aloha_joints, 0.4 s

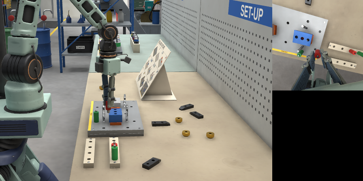R joints -62 9 -41 133 8 40 -15, 332 125 149, 0 -1 -100, 49 -87 1, 21. Torso joints 347. Base. Camera 312 -1302 630, 9 95 -29, 100 -9 1
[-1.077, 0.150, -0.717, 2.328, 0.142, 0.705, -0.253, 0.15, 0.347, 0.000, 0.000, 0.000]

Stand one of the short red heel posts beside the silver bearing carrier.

[-1.272, 0.163, -0.673, 2.204, 0.140, 0.814, 0.000, 0.07, 0.347, 0.000, 0.000, 0.000]
